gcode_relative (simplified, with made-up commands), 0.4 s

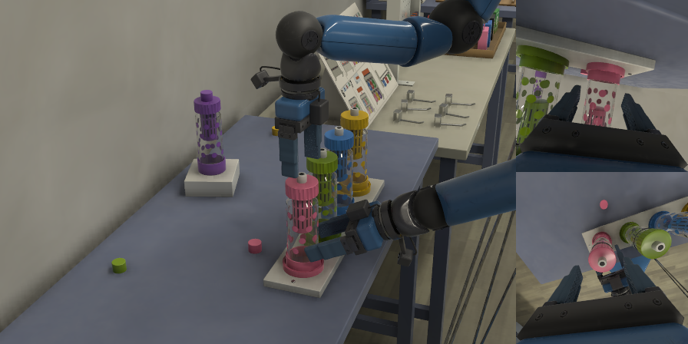R 417 181 235, 0 0 -100, -12 -99 0, 75. L 387 178 75, 90 10 -43, -10 99 0, 75. Base. Camera 2 1284 793, 37 -82 -44, -92 -39 -4

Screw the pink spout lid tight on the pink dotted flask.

T1 G91 G1 X-0.9 Y-0.6 Z-45.5
T2 G91 G1 X34.7 Y4.7 Z-2.0
